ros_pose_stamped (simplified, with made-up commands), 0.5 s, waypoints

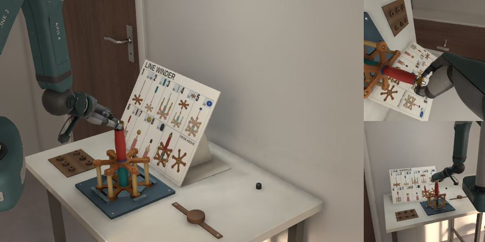R 403 317 975, 80 4 -59, -5 100 0, 17, tips 15 25 124, 15 69 125, 6 44 74. Camera 184 -971 1538, 28 87 -40, 95 -31 -3
pose: {position: {x: 0.4032, y: 0.3171, z: 0.9753}, orientation: {x: -0.020, y: 0.892, z: 0.011, w: 0.451}}
gripper: {position: 0.0167}
thumb: {thumb_x: 0.0148, thumb_y: 0.0246, thumb_z: 0.1244}
index: {index_x: 0.0153, index_y: 0.0690, index_z: 0.1251}
middle: {middle_x: 0.0060, middle_y: 0.0435, middle_z: 0.0736}

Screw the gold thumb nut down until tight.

pose: {position: {x: 0.4068, y: 0.3182, z: 0.9766}, orientation: {x: 0.102, y: 0.958, z: -0.021, w: 0.268}}
gripper: {position: 0.0123}
thumb: {thumb_x: 0.0149, thumb_y: 0.0294, thumb_z: 0.1242}
index: {index_x: 0.0149, index_y: 0.0656, index_z: 0.1252}
middle: {middle_x: 0.0058, middle_y: 0.0437, middle_z: 0.0747}
